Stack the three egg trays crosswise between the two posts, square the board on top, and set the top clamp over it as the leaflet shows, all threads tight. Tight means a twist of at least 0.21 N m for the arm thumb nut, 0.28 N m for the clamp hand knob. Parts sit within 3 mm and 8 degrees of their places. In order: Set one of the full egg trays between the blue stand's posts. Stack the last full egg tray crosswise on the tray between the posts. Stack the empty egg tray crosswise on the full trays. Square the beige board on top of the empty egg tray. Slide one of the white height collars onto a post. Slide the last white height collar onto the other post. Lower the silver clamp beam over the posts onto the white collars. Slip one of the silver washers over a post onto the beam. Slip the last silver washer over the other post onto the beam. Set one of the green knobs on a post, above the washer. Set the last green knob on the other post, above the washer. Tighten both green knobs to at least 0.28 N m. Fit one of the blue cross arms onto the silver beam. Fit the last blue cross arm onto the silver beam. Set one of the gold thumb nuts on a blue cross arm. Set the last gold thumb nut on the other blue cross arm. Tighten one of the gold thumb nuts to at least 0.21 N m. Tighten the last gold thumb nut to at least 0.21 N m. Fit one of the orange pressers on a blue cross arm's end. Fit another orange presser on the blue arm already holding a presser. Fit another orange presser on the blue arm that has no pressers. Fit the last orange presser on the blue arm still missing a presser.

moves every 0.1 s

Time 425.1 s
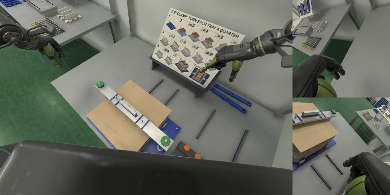C559 R573588330499600500409499540071t516488623i515604624m506544574r490540566l479539559e632538257 L404589354500600500525500403051t515486624i524420625m506420625r490460566l479461560e371546264

R501516499e500516501 L501515499e500516501
R500522499e500520501 L500522499e500519500
R500520499e500518501 L500520499e500517500
R500516498e500516500 L500516499e500516500
R500515499e500516500 L500514499e500516500
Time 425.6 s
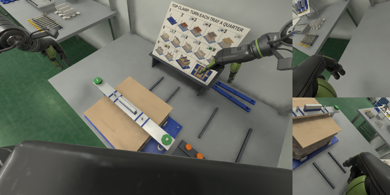C559 R573590330500600500409500540071t516488623i515604624m506544574r490540566l479539559e632539257 L404591354500600500525500403051t515486624i524420625m506420625r490460566l479461560e371546264

R500514499e500516500 L500514499e500516500
R501511499e500515500 L500511499e500515501
Re500510500 Le501512500
L501499499
hold
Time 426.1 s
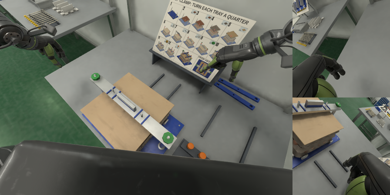C559 R573587330499600500409499540071t516488623i515604624m506544574r490540566l479539559e632538257 L404589354500600500525500403051t515486624i524420625m506420625r490460566l479461560e371546264

hold
hold
R500500499
hold
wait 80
R500494499 L500494499e501496500
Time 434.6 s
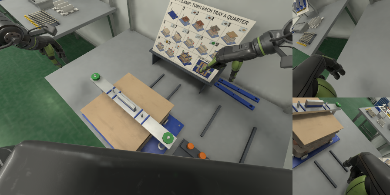C559 R573588330499600500409499540071t516488623i515604624m506544574r490540566l479539559e632538258 L404589354500600500525500403051t515486624i524420625m506420625r490460566l479461560e371546264

R500486499e500487500 L500486499e500487500
R500478499e500479500 L500478499e500478500
R500475499e500476500 L500475499e500475500
R500475499e500476500 L501474499e500476500
R500479499e500478500 L501479498e500478500
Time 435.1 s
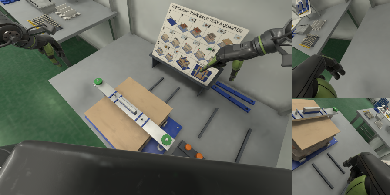C559 R573587330499600500409499540071t516488623i515604624m506544574r490540566l479539559e632538257 L404588354500600500525500403051t515486624i524420625m506420625r490460566l479461560e371545264

R501486498e500484500 L500485498e500484500
R501494498
hold
hold
hold
